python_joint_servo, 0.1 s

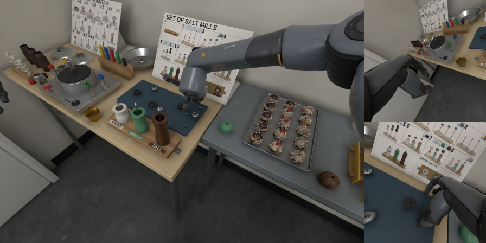R joints 102 37 -110 78 -108 54 -68, 656 -33 909, 12 21 -97, 85 -53 -1, 27, tips 17 16 109, 27 77 111, 6 44 75, -13 40 66. L joints 86 131 -81 118 -92 63 -141, 441 451 1106, 1 2 -100, -88 -47 -2, 10, tips 16 -28 123, 25 -65 125, 6 -43 74, -13 -40 67. Torso joints 640. Base. Head 0 49. Camera 129 -2 1393, 66 0 -75, 0 -100 0
right.servo_j([1.786, 0.638, -1.926, 1.364, -1.888, 0.950, -1.188])
right.gripper.move(0.027)
right.move_thumb(0.017, 0.016, 0.109)
right.move_index(0.027, 0.077, 0.111)
right.move_middle(0.006, 0.044, 0.075)
right.move_ring(-0.013, 0.040, 0.066)
left.servo_j([1.509, 2.280, -1.407, 2.062, -1.611, 1.094, -2.458])
left.gripper.move(0.010)
left.move_thumb(0.016, -0.028, 0.123)
left.move_index(0.025, -0.065, 0.125)
left.move_middle(0.006, -0.043, 0.074)
left.move_ring(-0.013, -0.040, 0.067)
torso.move(0.640)
base.move(0.000, 0.000, 0.000)
head.move(0.000, 0.849)

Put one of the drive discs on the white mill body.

right.servo_j([1.761, 0.599, -1.924, 1.319, -1.902, 0.934, -1.181])
right.move_thumb(0.017, 0.014, 0.109)
right.move_index(0.027, 0.079, 0.111)
right.move_middle(0.006, 0.044, 0.076)
right.move_ring(-0.013, 0.040, 0.067)
left.servo_j([1.509, 2.282, -1.406, 2.064, -1.611, 1.095, -2.458])
left.move_thumb(0.016, -0.028, 0.124)
left.move_index(0.025, -0.066, 0.125)
left.move_middle(0.006, -0.044, 0.074)
